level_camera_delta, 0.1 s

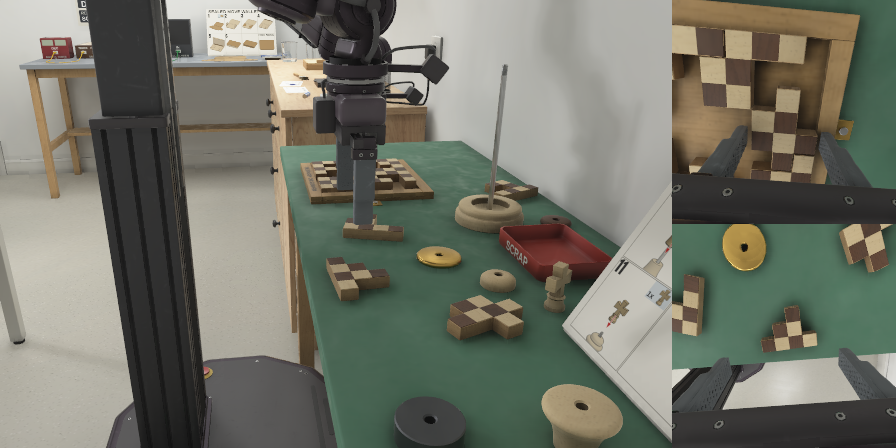R 21 213 629, 0 100 0, 14 0 -99, 110. L 51 298 974, 0 100 0, 13 0 -99, 73. Base. Camera 325, 0 37 93, 100 0 0

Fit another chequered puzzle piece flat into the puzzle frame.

R499504499500500500500 L500495500 B500500500
